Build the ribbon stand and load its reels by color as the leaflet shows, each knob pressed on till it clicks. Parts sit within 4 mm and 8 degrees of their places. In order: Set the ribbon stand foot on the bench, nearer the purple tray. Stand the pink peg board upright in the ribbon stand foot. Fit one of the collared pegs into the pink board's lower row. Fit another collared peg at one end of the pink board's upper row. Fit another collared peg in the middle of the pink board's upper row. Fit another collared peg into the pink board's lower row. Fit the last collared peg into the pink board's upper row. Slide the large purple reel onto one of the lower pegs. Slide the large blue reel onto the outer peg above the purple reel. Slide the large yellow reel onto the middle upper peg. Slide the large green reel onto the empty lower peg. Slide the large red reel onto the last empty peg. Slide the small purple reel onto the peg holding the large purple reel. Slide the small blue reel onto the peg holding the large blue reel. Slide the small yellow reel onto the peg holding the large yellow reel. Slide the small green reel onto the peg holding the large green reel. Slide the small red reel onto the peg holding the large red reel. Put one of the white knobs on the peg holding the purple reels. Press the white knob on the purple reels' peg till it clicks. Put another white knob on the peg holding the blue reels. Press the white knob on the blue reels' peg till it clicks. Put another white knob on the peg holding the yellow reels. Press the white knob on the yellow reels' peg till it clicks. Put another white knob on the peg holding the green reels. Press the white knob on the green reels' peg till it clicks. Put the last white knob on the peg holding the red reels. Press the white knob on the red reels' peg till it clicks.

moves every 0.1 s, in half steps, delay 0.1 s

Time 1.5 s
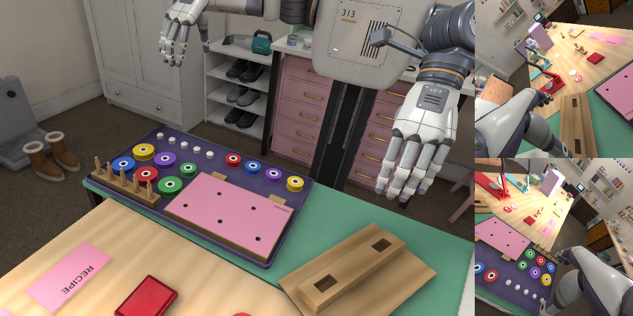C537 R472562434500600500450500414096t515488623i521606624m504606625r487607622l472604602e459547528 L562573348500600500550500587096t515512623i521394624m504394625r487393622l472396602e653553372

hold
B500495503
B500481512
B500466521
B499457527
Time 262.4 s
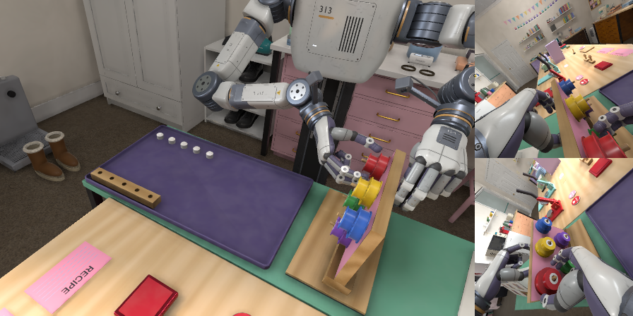C537 R568593376585509448451549428059t515510624i524584626m506584625r490541562l478540556e482603471 L575591350474595482545529585046t515484624i524423625m507423625r490460566l479461559e677533400

R458490524501500504500r500500502e458480522
R436490535505498511500r500500502e435464531
R424494544509496521500l500500501e424450534
R422500545513494528500r500500502e423438530
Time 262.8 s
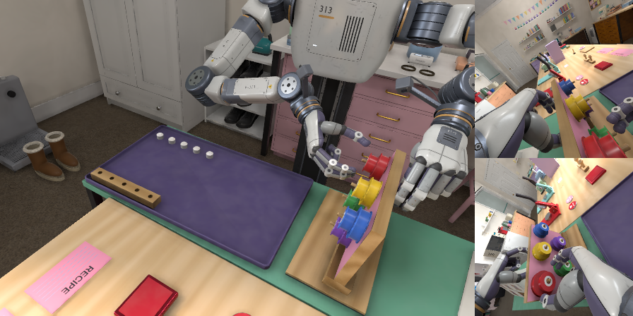C537 R561592380585512448449548429059t515510624i524584626m506584625r490541564l479539559e475599475 L575591350474595482545529585046t515484624i524422625m507423625r490460566l479461559e677533400

R428506541514494534500e432434526
R433510538514494536500e442434524 Li500501500
R433510538515492538500
R433510538516492535500
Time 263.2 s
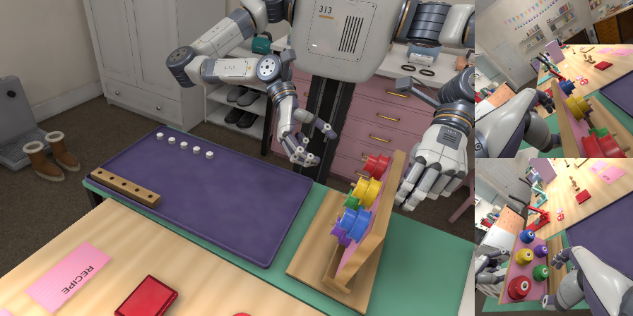C537 R545593389581535453441542431059t515510624i524584626m506584625r490541566l479539560e460586481 L575591350474595482545529585046t515484624i524422625m507423625r490460566l479461559e677533400

R432510536516494535500
R432512536516494535500
R435512538516492535500e471450525
R435512538516492535500e473450525
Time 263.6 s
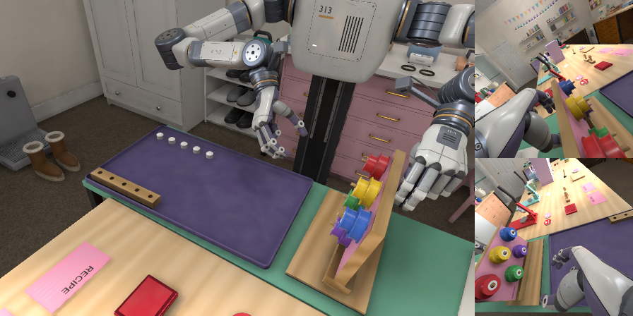C537 R531597398571560462435534432059t515510624i524584626m506584625r490541566l479539560e452576487 L575591350474595482545529585046t515484624i524423625m507423625r490460566l479461559e677533400

R433512538515494538500
R433512538515494538500
R435512538516494535500
R434514536516494535500
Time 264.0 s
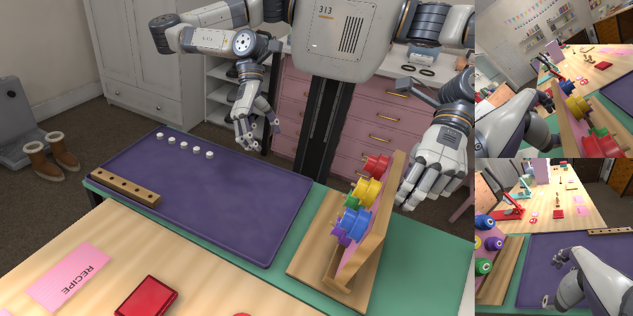C537 R516600406554580473431524432059t515510624i524584626m506584625r490541566l479539560e447567493 L575591350474595482545529585046t515484624i524423625m507423625r490460566l479461559e677533400

R436514535516494535500
R437514537514492536500e491474523
R437514537514492536500e489474525
R435514538514494536500
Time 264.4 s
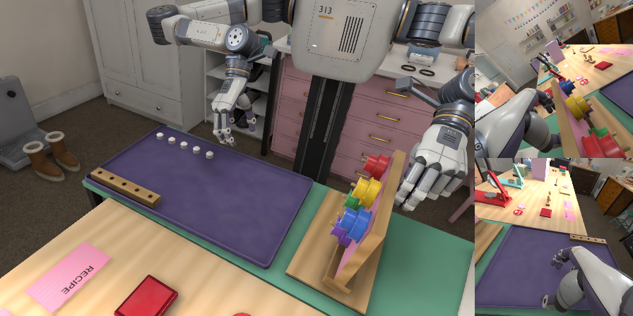C537 R502603414533593484429513431059t515510624i524584626m506584625r490541566l479539560e445562498 L575591350474595482545529585046t515484624i524423625m507423625r490460566l479461559e677533400

R435518538516496535500
R442528534516496533500
R450540530513494530500
R468544520508496519500
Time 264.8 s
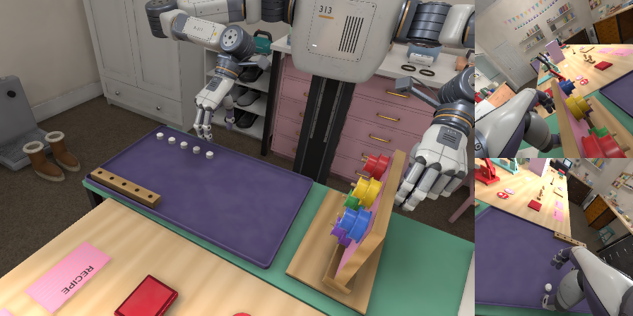C537 R488608422509599496430503429059t515510624i524584626m506584625r490541566l479539560e443559503 L575591350474595482545529585046t515484624i524423625m507423625r490460566l479461559e677533400

R485538508
R496524501501500504500 Li501500501
hold
hold
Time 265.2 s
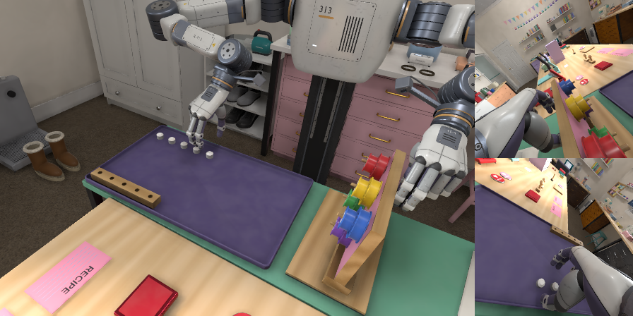C537 R483615425500600500431500428059t515510624i524584626m506584625r490541566l479539560e443561505 L575591350474595482545529585046t515484624i524423625m507423625r490460566l479461559e677533400

hold
hold
Li500501499
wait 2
R500516502t500513500i500489500m500488500 Li499500500
R500530502
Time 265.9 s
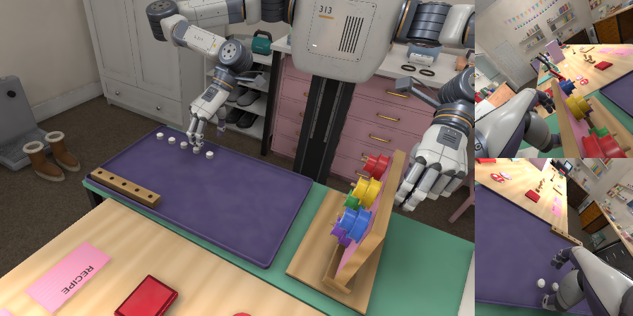C537 R483615425500600499431500428059t515510624i524584626m506584625r490541566l479539560e443561504 L575591350474595482545529585046t515484624i524424625m507423625r490460566l479461559e677533400

R500538502t500512500i500488500m500488500e500506500
R500534502t500501500i500498500m500499500e501504498 Li500499500
R502530500t500505499i500497499m500497499r500500498l500500498e502512500
R502528500t500502500i500497500m500498500r499500500l501500500e500514502
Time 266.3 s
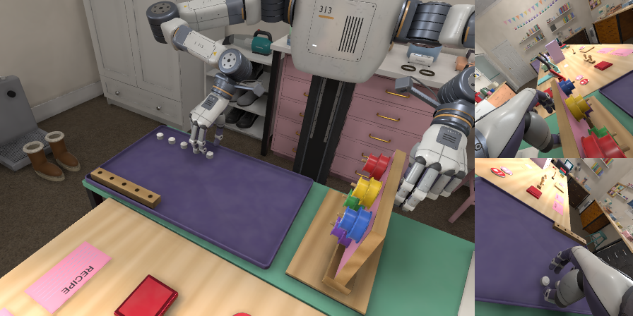C537 R483622425500600499431500428034t515522624i524572626m506571625r490541566l479539560e444563504 L575591350474595482545529585046t515484624i523423625m507423625r490460566l479461559e677533400

R500524500t500500501i500499500m500499500
R500520500t500502500i500498500m500499500 Li501500500
R500512500t500499500i500499500
Rt500505499i500497500m500497500r500500499l500500499
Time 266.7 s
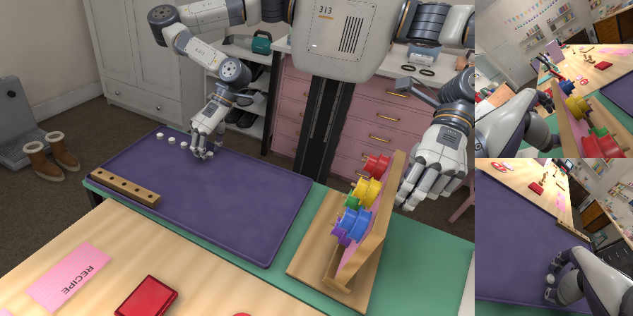C537 R483627425500600499431500428032t515523625i524570625m506570625r490540566l479539560e444565504 L575591350474595482545529585046t515484624i523423625m507423625r490460566l479461559e677533400

Rt501509498i500495499m500496499r500500497l500500498
Rt501512498i499494499m500495499l500500497
Rt500498500i500501500m500501500r500500501l500500501
Ri500504501
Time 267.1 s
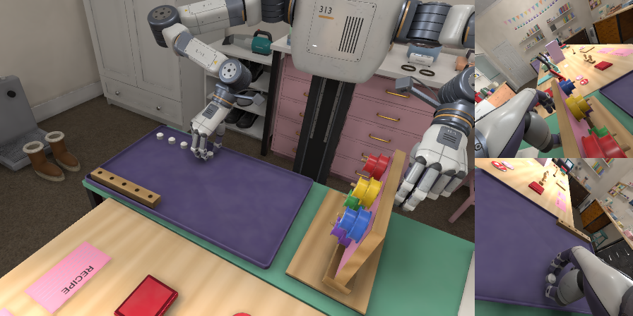C537 R484627425500600500431500428020t516531623i523565625m506566624r490540564l479539558e444566504 L575591350474595482545529585046t515484624i524423625m507423625r490460566l479461559e677533400

Ri501505501m500503501
Rt500502501i501497501m500496501
Rm500496500
Ri500495500m500495500
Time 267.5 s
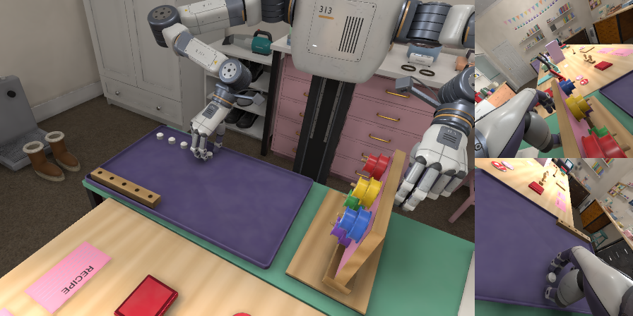C537 R483627425500600499431499428027t515526624i524568625m506568625r490540566l478539560e444566504 L575591350474595482545529585046t515484624i524423625m507423625r490460566l479461559e677533400

Rt500505500i499495499m500495500
Rt500502499m500499499
Rt500507498i499495499m500497499r500500498l501500498
Rt500509498i500495499m500497499r500500497
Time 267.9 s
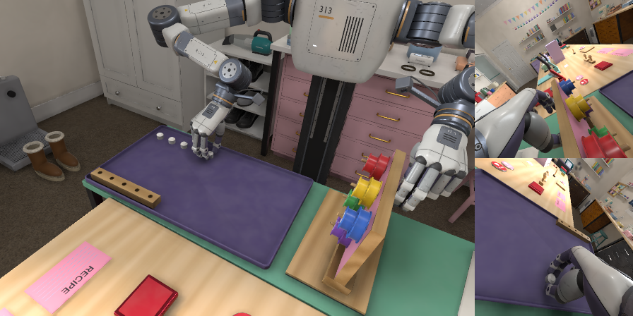C537 R484627425500600499431500428016t515530624i523562625m506562625r490540566l478539560e444566504 L575591350474595482545529585046t515484624i524423625m507423625r490460566l479461559e677533400

Rt500508498l501500497
Rm500497499r500500497l501500497 Li499500499
Ri499495499m500497499r500500497
Rt501506499l501500498 Li499499500
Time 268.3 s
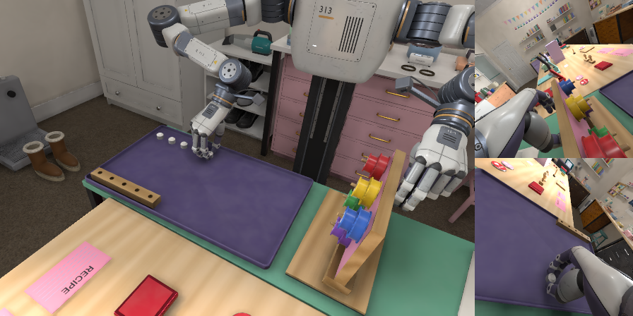C537 R483627425500600499431499428013t515533624i524561625m506561625r490540563l479539557e444566504 L575591350474595482545529585046t515484624i524423625m507423625r490460566l479461559e677533400

Rt502506499r500500497l500500498
R500490500
R500468500501500498500r500501497l500500498 Li501500500
R503448493499500494500
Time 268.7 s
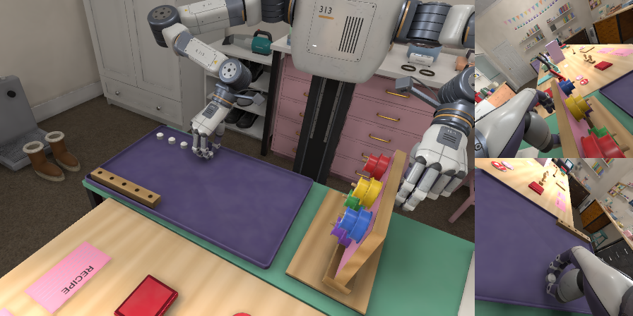C537 R484627425500600500431500428013t515532624i524560626m506561625r490540560l479539554e444565504 L575591350474595482545529585046t515484624i523422625m507423625r490460566l479461559e677533400

R510438481495500489500
R521448468491502479500t501506498m500498499r500501499l500501499
R528466454487504472500
R533482447484506467500t501505498r500502499
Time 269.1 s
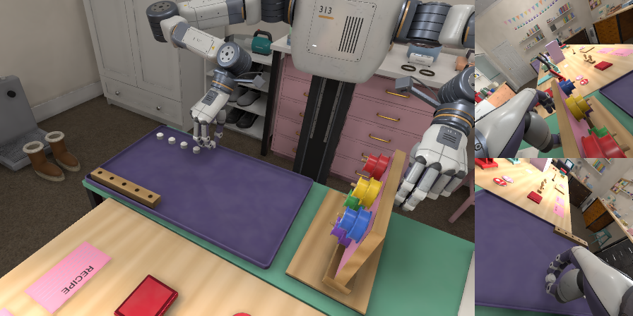C537 R486616422508600496431503428013t515532624i524560626m506560625r490541558l479539553e444562504 L575591350474595482545529585046t515484624i524422625m507423625r490460566l479461559e677533400

R534490445484504465500t501506498l500501500e503504487
R532492445484504465500i499495498 Li501501501
R534492445484504465500l500501499
R537494446484506465500t501507499r500500499l500501499
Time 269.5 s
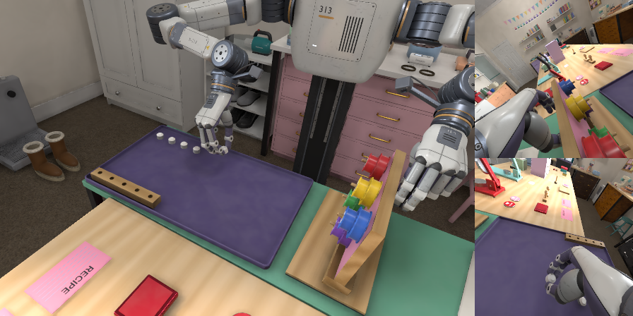C537 R494612410531594485430512429013t515532624i524560625m506560625r490543557l478541552e444563501 L575591350474595482545529585046t515484624i524422625m507423625r490460566l479461559e677533400

R534494445482506465500
R534494445482504465500
R535494447484504465500
R536494444484506465500
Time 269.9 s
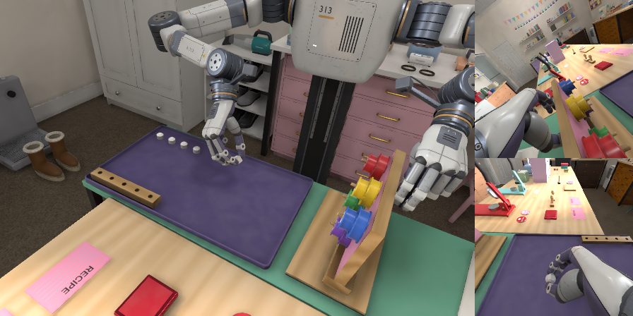C537 R502611398553581473432521430013t515532624i524560625m506560625r490543556l478542551e446568497 L575591350474595482545529585046t515484624i524423626m507423625r490460566l479461559e677533400

R534496445484506465500 Li500500499
R536496444484504465500e517530477
R537496446484504465500e519532477
R536496444482506465500e523536476 Li499499500
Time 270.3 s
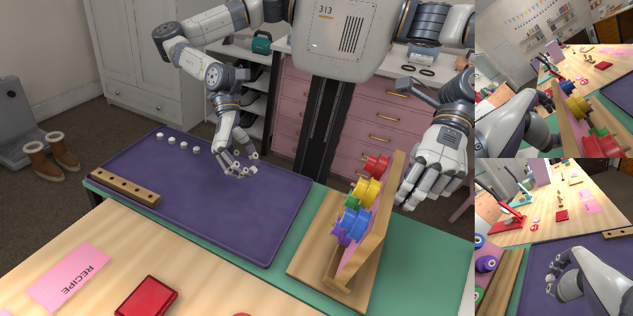C537 R511609386570561464436530429013t515532624i524560625m506560625r490543556l478542551e450575493 L575591350474595482545529585046t515484624i524424625m507423625r490460566l479461559e677533400

R536496444482506465500
R538496444484506465500
R539498446484506465500
R542500443484506467500
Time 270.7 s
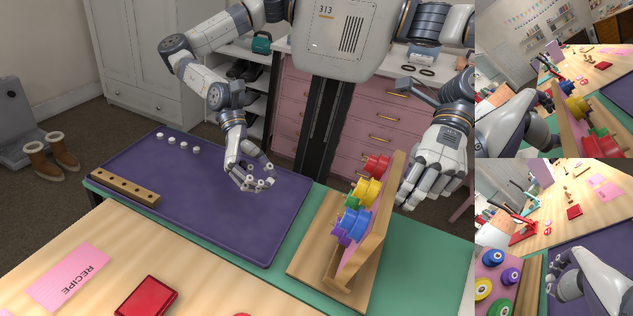C537 R519607374581537455442537427013t515532624i524560625m506560625r490543556l478542551e455583487 L575591350474595482545529585046t515484624i523423625m507423625r490460566l479461559e677533400

R548502442485504469500 Li501500500
R554508442488504474500
R558516450492504483500
R555518461496502491500
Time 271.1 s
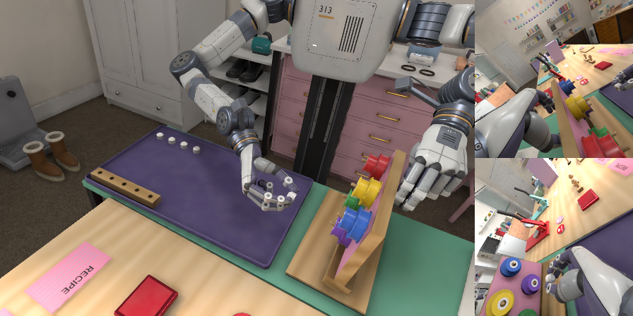C537 R529607362585514450449542425013t515532624i524560625m506560625r490543556l478542551e466593480 L575591350474595482545529585046t515484624i524423625m507423625r490460566l479461559e677533400

R543516472e539520473
R525510484e523510482
R511506493e511506493
Re504502499
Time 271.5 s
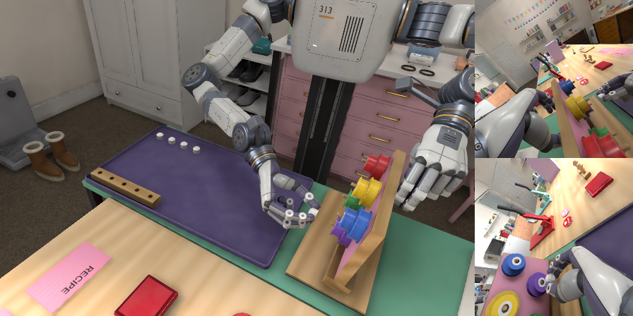C537 R538610355586509449450542424013t515532624i524560625m506560625r490543556l478542551e475598474 L575591350474595482545529585046t515484624i524423625m507423625r490460566l479461559e677533400

hold
Li500499500
hold
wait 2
R503500497
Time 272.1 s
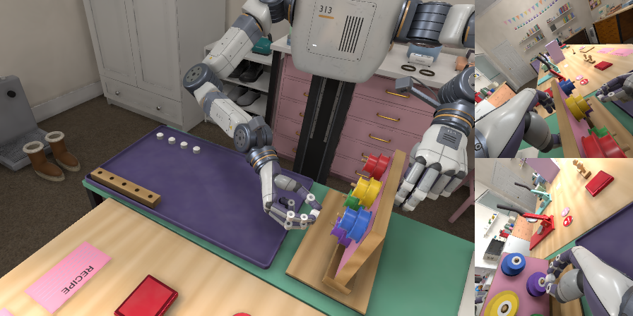C537 R538610355585509449450542424013t515532624i524560625m506560625r490543556l478542551e475598473 L575591350474595482545529585046t515484624i524422625m507423625r490460566l479461559e677533400

R509500494
R511500493
R511502493498500499500
R511502493
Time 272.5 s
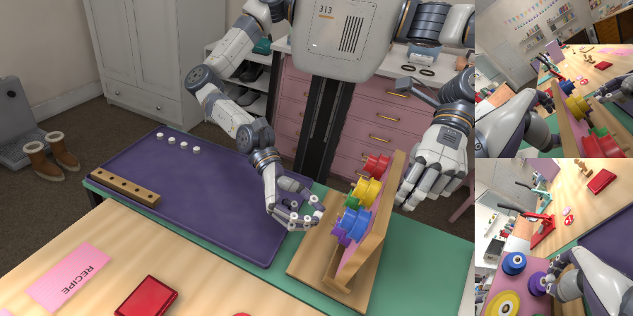C537 R540610354586509449450542424013t515532624i524560625m506560625r490543556l478542551e476599472 L575591350474595482545529585046t515484624i524422625m507423625r490460566l479461559e677533400

R511500493 Li500500501
R509500494
R507502494
R505502497 Li500501500
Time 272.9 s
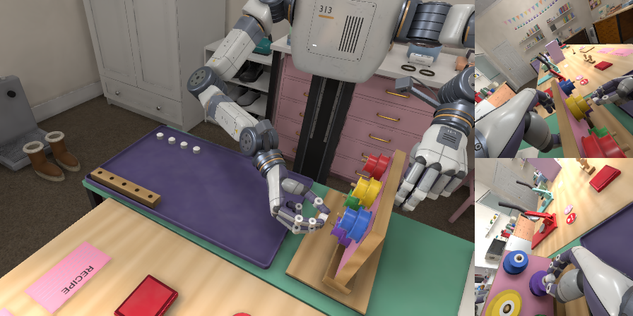C537 R542610353586508449451542424013t515532624i524560625m506560625r490543556l478542551e478599471 L575591350474595482545529585046t515484624i524422626m507423625r490460566l479461559e677533400

R503500497
hold
R502500500 Li500501499
hold
hold
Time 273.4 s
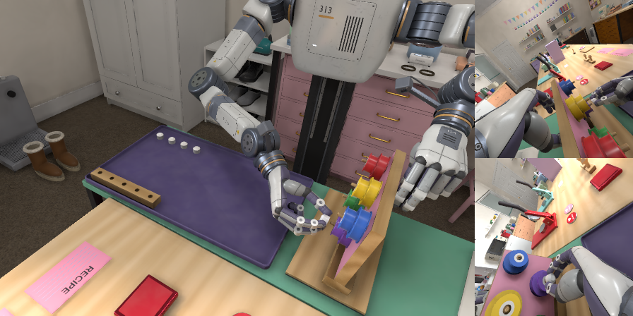C537 R543610352586508449451542424013t515532624i524560625m506560625r490543556l478542551e479600471 L575591350474595482545529585046t515484624i523423626m507423625r490460566l479461559e677533400

hold
Li501500500
hold
Li501499500
hold
Li500499500
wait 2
R501500498500498498500
R503500495
R503500495
R505500497
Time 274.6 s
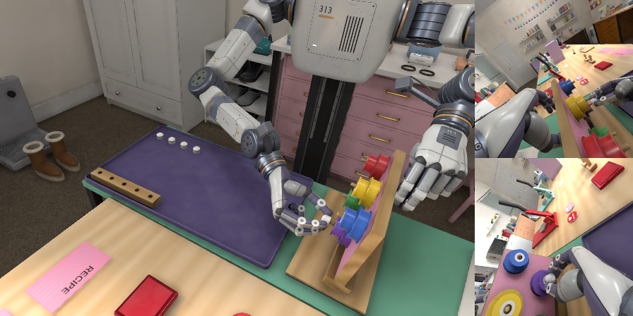C537 R543610352586507450452542423013t515532624i524560625m506560625r490543556l478542551e479599470 L575591350474595482545529585046t515484624i524423625m507423625r490460566l479461559e677533400

R506500499
R504500499
hold
R500500498
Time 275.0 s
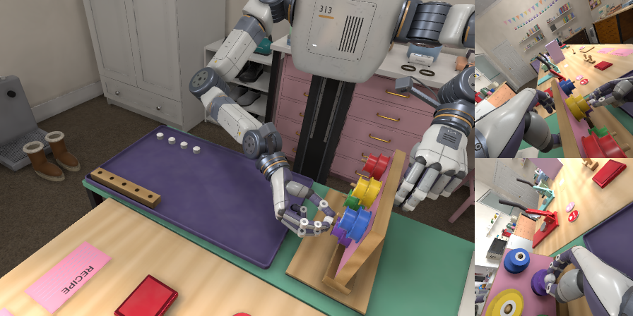C537 R544610352586507450452542423013t515532624i524560625m506560625r490543556l478542551e480600469 L575591350474595482545529585046t515484624i524423625m507423625r490460566l479461559e677533400

hold
Li499499501
hold
R502500500502498501500
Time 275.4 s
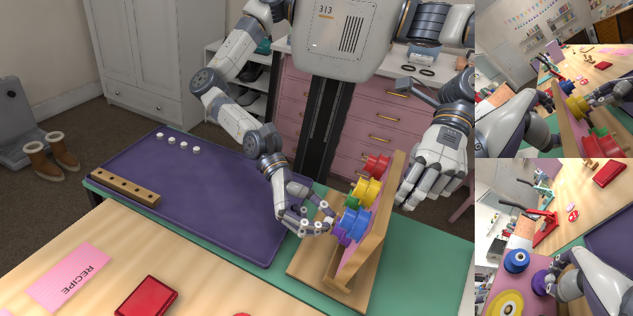C537 R544610351586507450452542423013t515532624i524560625m506560625r490543556l478542551e480599469 L575591350474595482545529585046t515484624i524423625m507423625r490460566l479461559e677533400

R503500497502496501500
R505502495 Li501501500
R505502497
R506500499
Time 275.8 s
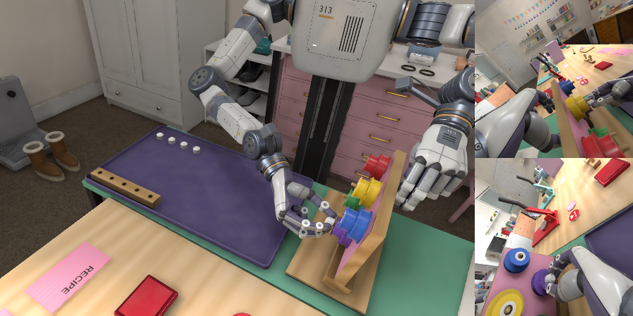C537 R545611351587508451453543423013t515532624i524560625m506560624r490543556l478542551e480598468 L575591350474595482545529585046t515484624i523422626m507423625r490460566l479461559e677533400

Li500501499
hold
hold
Rt501503499i499498499 Li501500500
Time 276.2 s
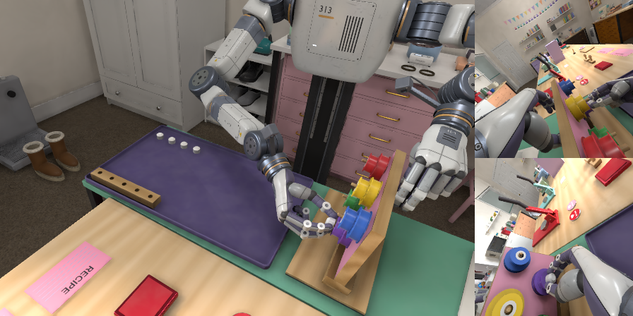C537 R546611351587508451453543423012t515533624i524559625m506560624r490543556l478542551e480598468 L575591350474595482545529585046t515484624i523424625m507423625r490460566l479461559e677533400

R500500500t500501500i500499500m500499500
Rt500498500i500502500m500502500 Li501499500
Rt500496500i500504500m500505500
Rt500492500i500509500m500510500r500499502l500499501
